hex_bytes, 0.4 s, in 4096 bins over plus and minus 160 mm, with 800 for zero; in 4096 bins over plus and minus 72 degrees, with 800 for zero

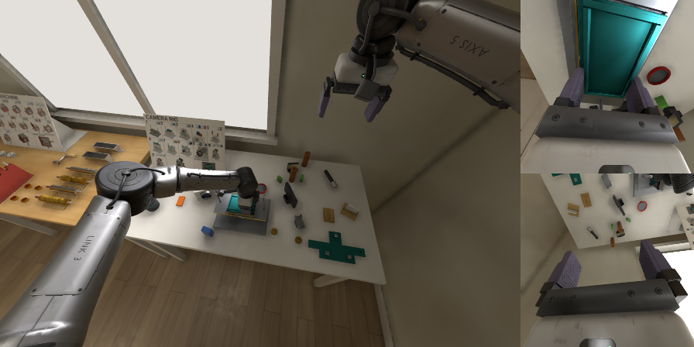R 193 228 349, 0 100 0, -99 0 16, 94. L -52 669 341, -1 100 0, 17 0 99, 66. Base. Camera 776, 0 80 60, 100 0 0

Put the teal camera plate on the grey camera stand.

80080080080080080000080B7FA8547FE7FF80A302800800800
